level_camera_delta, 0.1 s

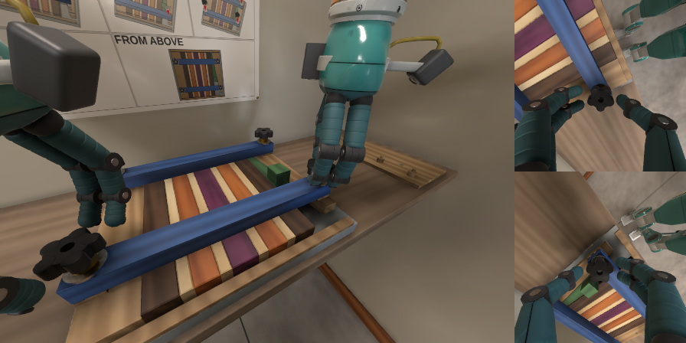R 90 120 205, -3 100 0, -17 -1 -99, 47, tips 0 -33 145, 12 30 147, -12 32 146. L -149 120 80, 1 100 1, -4 1 -100, 47, tips 0 32 146, 12 -33 147, -12 -31 146. Base. Head -22 33. Camera 211, 0 55 84, 100 0 0

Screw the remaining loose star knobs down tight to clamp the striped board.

R500500501502447500498t500501500i500500500m500499500 L500500499499448500499t500500500i500502500m500500501 B500500500
